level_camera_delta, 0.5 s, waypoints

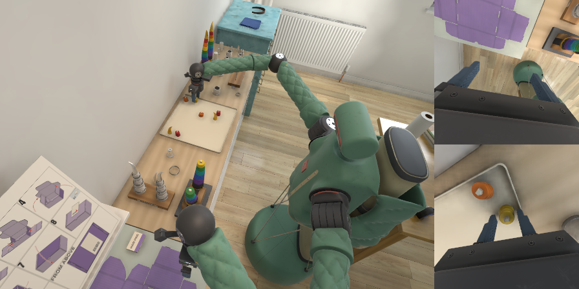R -33 1069 1262, 1 100 0, 47 0 88, 44. L 7 753 214, 0 100 0, 23 0 97, 110. Base. Camera 1102, 8 77 63, 100 -10 0

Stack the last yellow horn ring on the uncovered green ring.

R500503500500501501478 L500500500 B500500500
